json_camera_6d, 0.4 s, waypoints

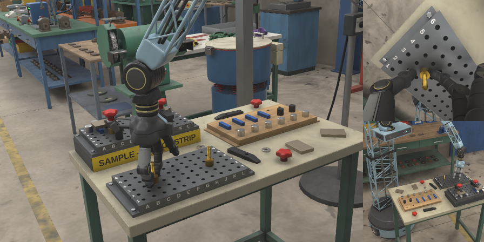R -77 144 1108, 5 93 36, 25 -36 90, 31, tips 0 -28 176, 30 121 160, 0 26 178, -30 124 158. Camera 570, -6 -93 -35
{"arm": {"position": [-0.077, 0.144, 1.108], "rotation": [-0.966, -0.044, 0.257, 0.255, -0.358, 0.898], "gripper": 0.031, "thumb": [0.000, -0.028, 0.176], "index": [0.030, 0.121, 0.160], "middle": [0.000, 0.026, 0.178], "ring": [-0.030, 0.124, 0.158]}}

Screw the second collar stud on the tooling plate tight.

{"arm": {"position": [-0.076, 0.144, 1.110], "rotation": [-0.844, 0.231, -0.484, -0.534, -0.266, 0.803], "gripper": 0.030, "thumb": [0.000, -0.027, 0.176], "index": [0.030, 0.125, 0.157], "middle": [0.000, 0.026, 0.178], "ring": [-0.030, 0.124, 0.157]}}
